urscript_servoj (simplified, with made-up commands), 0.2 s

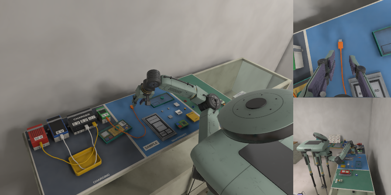R joints 51 106 -58 107 93 -100 78, 729 47 80, 45 4 -89, -27 -95 -18, 34. Torso joints 615. Base. Camera -46 577 833, 63 -48 -61, -56 -82 7
servoj([0.8915, 1.8474, -1.0078, 1.8752, 1.6286, -1.7404, 1.3562])
rq_move(183)
set_torso([0.615])
set_base([0.000, 0.000, 0.0000])

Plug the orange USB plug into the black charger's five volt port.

servoj([0.7596, 1.8705, -1.1000, 1.6306, 1.7216, -1.8481, 1.2236])
rq_move(188)
